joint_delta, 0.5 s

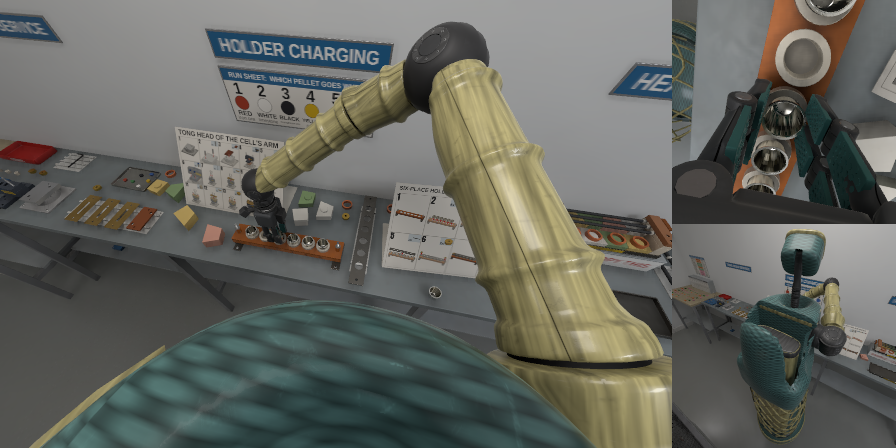R joints 108 -17 53 94 -71 -50 6, 528 323 935, 0 -1 -100, 100 2 0, 34. Torso joints 797. Base. Camera 121 18 1636, 57 14 -81, 23 -97 0

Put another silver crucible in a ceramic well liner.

R475512512498468481512495 B500500500
